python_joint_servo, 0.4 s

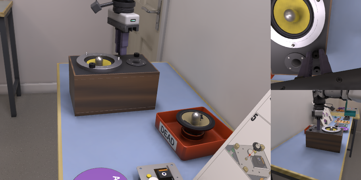R joints -53 109 84 104 70 90 -55, 719 -19 152, 0 0 -100, -4 100 0, 17. Torso joints 596. Base. Camera 303 -763 433, 49 75 -44, 86 -51 8
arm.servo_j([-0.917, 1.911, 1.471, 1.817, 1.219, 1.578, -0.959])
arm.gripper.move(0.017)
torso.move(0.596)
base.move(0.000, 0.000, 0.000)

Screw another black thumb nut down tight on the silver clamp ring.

arm.servo_j([-0.995, 1.932, 1.374, 1.899, 1.169, 1.627, -1.678])
arm.gripper.move(0.009)
